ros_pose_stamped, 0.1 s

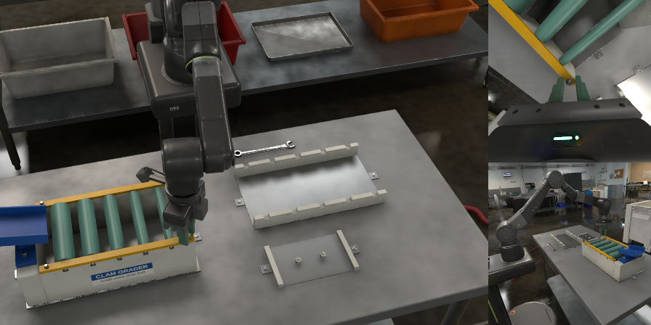R 706 -147 131, -1 0 -100, -82 57 1, 22. Base. Camera 1532 -278 1167, -68 21 -70, 28 96 2
pose: {position: {x: 0.7057, y: -0.1471, z: 0.1307}, orientation: {x: 0.464, y: -0.886, z: -0.002, w: 0.002}}
gripper: {position: 0.0220}
base: {forward: 0.0000, left: 0.0000, turn_left: 0.000}

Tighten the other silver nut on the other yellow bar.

pose: {position: {x: 0.7057, y: -0.1469, z: 0.1307}, orientation: {x: 0.659, y: -0.752, z: -0.004, w: 0.001}}
base: {forward: -0.0001, left: 0.0000, turn_left: 0.000}
